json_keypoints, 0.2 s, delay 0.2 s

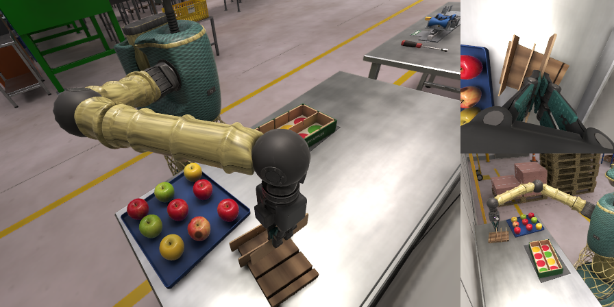R 852 -536 120, 1 0 -100, 93 -37 1, 2. Camera 966 -766 599, -51 54 -67, 80 58 -14
{"arm": {"points": [850.6, -535.6, 240.2, 841.4, -531.8, 120.1, 861.8, -539.9, 120.3]}}

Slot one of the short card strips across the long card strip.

{"arm": {"points": [822.9, -443.6, 257.6, 813.0, -443.2, 137.6, 833.0, -444.7, 137.7]}}
